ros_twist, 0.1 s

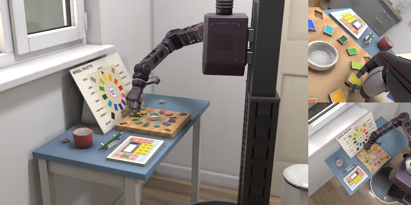R 416 -88 47, 0 1 -100, 22 98 1, 8, tips 13 25 104, 13 53 105, 6 38 53, -8 35 48, -18 35 43. Base. Camera 56 1474 623, 17 -93 -31, -98 -17 -1

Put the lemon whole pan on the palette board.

twist: {linear: {x: 0.011, y: 0.002, z: -0.010}, angular: {x: 0.00, y: 0.00, z: 0.00}}
gripper: {position: 0.000}
thumb: {thumb_x: 0.000, thumb_y: 0.000, thumb_z: 0.000}
index: {index_x: 0.000, index_y: 0.000, index_z: 0.000}
middle: {middle_x: 0.000, middle_y: 0.000, middle_z: 0.000}
ring: {ring_x: 0.000, ring_y: 0.000, ring_z: 0.000}
little: {little_x: 0.000, little_y: 0.000, little_z: 0.000}
cmd_vel: {linear: {x: 0.000, y: 0.000}, angular: {z: 0.00}}
